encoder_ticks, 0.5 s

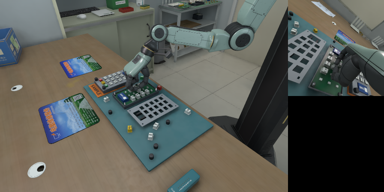R joints 4 11 90 18 -69 -30, 637 40 37, -2 0 -100, 91 41 -2, 1, tips 22 40 129, 25 68 131, 8 54 77, -13 50 68. Torso joints 670. Base. Camera 656 705 522, -6 -78 -62, -100 9 -2
2089,2174,3068,2248,1263,1711,1,22,40,129,25,68,131,8,54,77,-13,50,68,670,0,0,2048

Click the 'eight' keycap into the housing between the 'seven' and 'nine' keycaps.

2089,2174,3041,2250,1289,1705,0,23,45,127,25,65,128,8,54,77,-13,51,68,669,0,0,2048
